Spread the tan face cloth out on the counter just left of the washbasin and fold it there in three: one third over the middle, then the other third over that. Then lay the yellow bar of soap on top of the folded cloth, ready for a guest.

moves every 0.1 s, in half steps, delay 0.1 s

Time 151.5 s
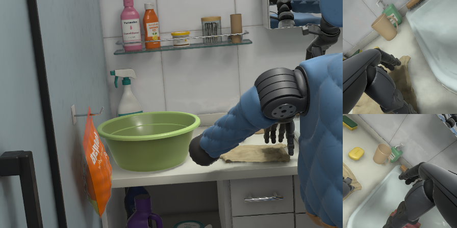C513 R611576689500600500488500599096t517487622i529606623m506607625r482607621e691538677 L578629685499600507515508401096t517513622i529394623m506393625r482393621e513612633

L389498536494528499500e399438422
L389502536494528499500e416440420
L399508534494526499500
L416516528496522499500
L452528515498514500500
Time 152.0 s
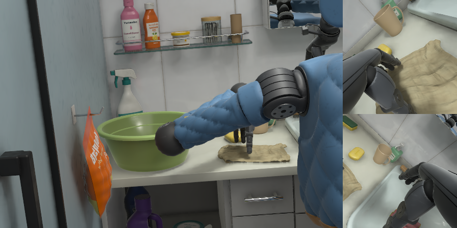C513 R611575689500600500488500599096t517487622i529606624m506607625r482607621e691538677 L548632695500600501489501401096t517513622i529394623m506393625r482393621e493597614

L485532505
L502522498
hold
hold
hold
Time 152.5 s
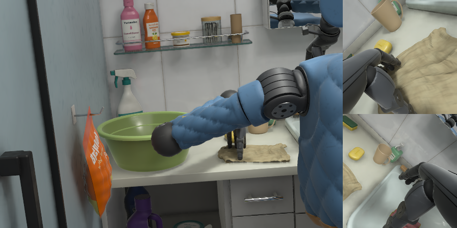C513 R611575689500600500488500599096t517487622i529606624m506607625r482607621e691538677 L548635695500600502487502401096t517513622i529394623m506393624r482393621e492598612

L523502494
L545502489
L562502486t500499500
L568502485
L562502484
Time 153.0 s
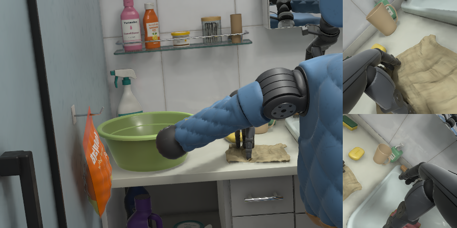C513 R611576689500600500488500599096t517487622i529606624m506607625r482607621e691538678 L560635693500600502488502401096t516513621i529394623m506392624r482393621e496602618

L550502486m500502501
L531502492t502499500
L515502495m500503501
Lt503499500
L507502495t502498501
Lt502497501m500503501
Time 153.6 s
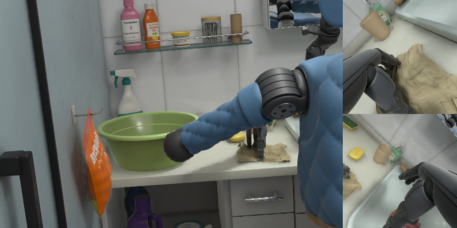C513 R611576689500600500488500599096t517487622i529606624m506607625r482607621e691538677 L564635692500600502488502401096t517511622i529394623m506392624r482393621e500605621

Lt502496501
Lt502496501
Lm500504501
Lt502498500
hold
Lt501499500
Lm500504501
L503488495
L501468496m500505501
L476456501500498500500t500501501m500502500
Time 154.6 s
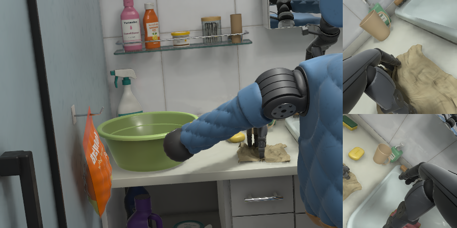C513 R611576689500600500488500599096t517487622i529606624m506607625r482607621e691538677 L564633692500600501488501401096t518509622i529394623m506396625r482393621e499604622

L443460503t499503500m500498499
L436474504500498500500t499504500m500497499
L448488504500498500500
L470494502500498500500t499501500
Lm500499500
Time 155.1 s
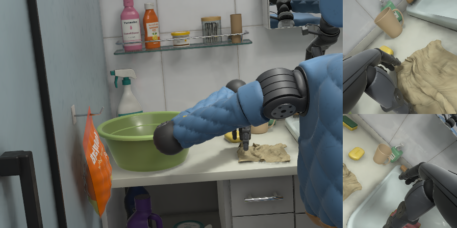C513 R611575689500600500488500599096t517487622i529606624m506607625r482607621e691538677 L551627693501600501489502401096t517513622i529394623m506394624r482393621e493597615

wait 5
L504498497
hold
hold
L504518501500502500500
L507536503500504500500e504510499
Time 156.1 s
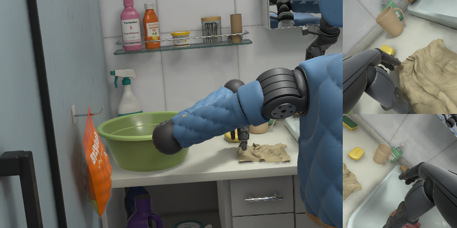C513 R611575689500600500488500599096t517487622i529606624m506607625r482607621e691538677 L551628693500600502489502401096t517513622i529394623m506393625r482393621e493598615

L506540501
L504530499
L504516497
L502504498
L502504498498500500500
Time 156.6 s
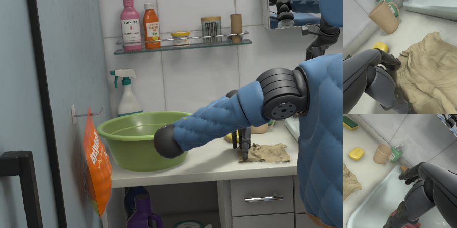C513 R611575689500600500488500599096t517487622i529606624m506607625r482607621e691538677 L552635694500600502488502401096t517513622i529394623m506393624r482393621e493600614

hold
L497504496
L481504496
L460502495
L442502493498498500500
L433502492m500501501
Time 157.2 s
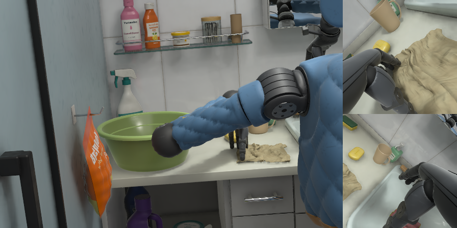C513 R611576689500600500488500599096t517487622i529606624m506607625r482607621e691538678 L545635694500600502488502401096t518513622i529394623m506392624r482393621e490596609

L440502493498496500500
L452502495m500502501
L473502495m500503501
hold
Lt499500500m500504501
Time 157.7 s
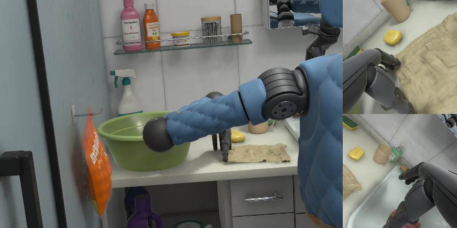C513 R611576689500600500488500599096t517487622i529606624m506607625r482607621e691538678 L535635693501600502489502401096t518513622i529394623m506391624r482393621e487591603

hold
L499500496m500504501
L499484496m500504501
L500464500498498500500t499497501i500502501m500506500r500503500
L507446513500486500500t500492502i499508502m500508500r501508500
L515444526498470500500t500489501i499511501m500511499r501512500
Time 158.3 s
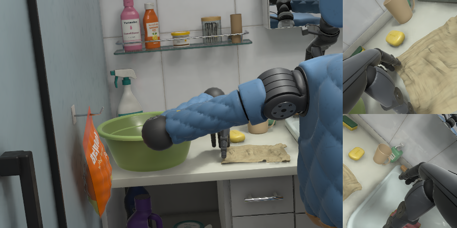C513 R611575689500600500488500599096t517487622i529606623m506607625r482607621e691538677 L535629694500600501494501400096t517510623i529397625m506398625r482397621e488591606

L522464539498456500500t500489501i499512500m500511500r501512500
L523486546498444500500t500489500i499510499m500512500r501512500
L524498548496438501500t500488500i499511500m500512500r501512500e556532593
L525500546496440501500t500489500i499512500m500512500r501512500
L522500541498448500500t500489500i499511500m500510500r501510500
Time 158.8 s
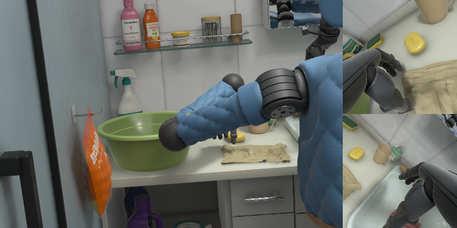C513 R611575689500600500488500599096t517487622i529606624m506607625r482607621e691537677 L540625706501600498543498410057t517491624i527417625m506417625r484417621e500599628

L518500531500458500500t500497500i500505500m500505500r500505500
L511498516500476500500t500498500i500503500m500503500r500503500
Lt500497500
hold
Lt501489499i499507499m500504499
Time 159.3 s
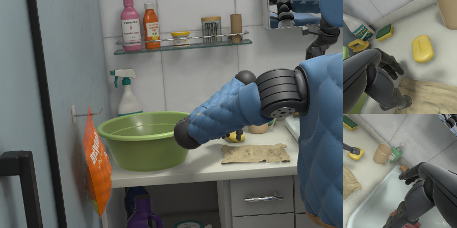C513 R611575689500600500488500599096t517487622i529606623m506607625r482607621e691538677 L543626711502600498560497420043t517484624i526424625m506423625r485423621e507601635

L500500498t500498500i500501500m500501500
L495510495500500502500i500499500
L490522492502500502500
L488530490502500502500m500499500
L488532490502500502500
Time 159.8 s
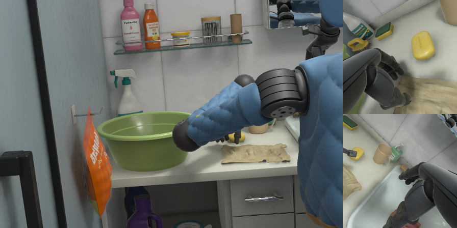C513 R611575689500600500488500599096t517487622i529606624m506607625r482607621e691538677 L541630710501600499560499420041t517482624i526424625m506424625r485423621e505602632

L495528493
L499520496
L502508498
hold
hold
L504500497t500495500i500504500m500505500r500505500
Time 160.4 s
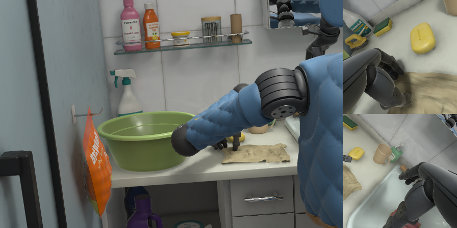C513 R611575689500600500488500599096t517487622i529606624m506607625r482607621e691538677 L540635709500600500560500420041t517482624i526424624m506424624r485423621e505604630

L505500495
Lt500495500i500504500m500505500r500505500
L505500493t500495500i500504500m500505500r500505500
Lt500495500i500504500m500505500r500505500
L505500493t500495500i500505500m500505500r500505500
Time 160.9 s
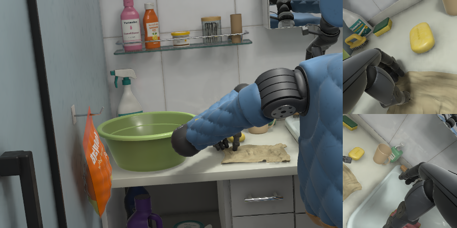C513 R611576689500600500488500599096t517487622i529606624m506607625r482607621e691538677 L540635708500600500560499420029t517477624i526430625m506432624r485431621e505604630

Lt500494500i500505500m500505500r500505500
L503500495t500494499i500505500m500505500r500505500
L505500493t500494499i500505500m500505500r500505500
Lt500494500i500505500m500505500r500505500
L505500493t500496500i499505500m500505500r500505500
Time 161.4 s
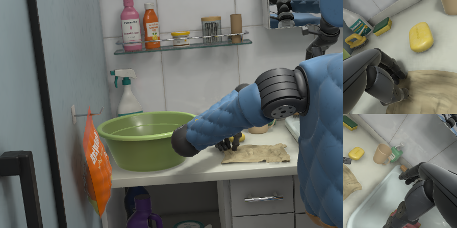C513 R611576689500600500488500599096t517487622i529606624m506607625r482607621e691538677 L541635707500600500560499420015t517469624i525436625m506439625r486439621e505605630

L505500493t500496500i499506500m500505500r500506500
L505500493t500495500i499506500m500505500r501506500
L505500493t500495500i499507500m500505500r501506500
L505498493t500495500i499507499m500506500r501506500
L505498493t500495500i499508499m500506500r501506500
